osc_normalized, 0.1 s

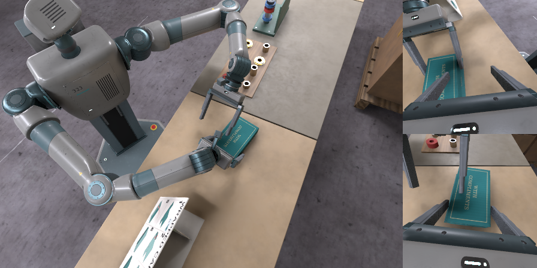R 589 292 910, -17 62 -76, 97 24 -3, 128. L 482 312 935, 19 -63 -75, -97 -23 -5, 127. Base. Camera 887 -32 1855, -39 26 -88, 62 78 -4

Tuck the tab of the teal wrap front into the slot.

[0.001, -0.009, 0.040, 0.000, 0.000, 0.000, -1.00, -0.001, 0.014, 0.053, 0.000, 0.000, 0.000, -1.00, 0.000, 0.000, 0.000]
